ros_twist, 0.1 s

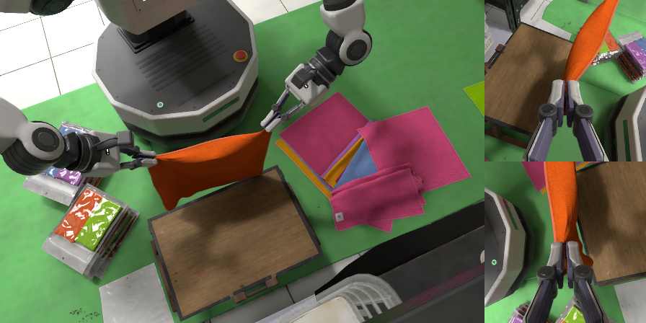R 459 -271 524, 11 59 -80, 89 -41 -19, 2. L 540 -18 515, -2 -82 -57, -98 -8 15, 2. Camera 822 -259 1166, -35 20 -92, 58 81 -4

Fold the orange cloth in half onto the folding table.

right_twist: {linear: {x: 0.000, y: 0.000, z: 0.000}, angular: {x: 0.00, y: 0.00, z: 0.00}}
right_gripper: {position: 0.000}
left_twist: {linear: {x: 0.000, y: 0.000, z: 0.000}, angular: {x: 0.00, y: 0.00, z: 0.00}}
left_gripper: {position: 0.000}
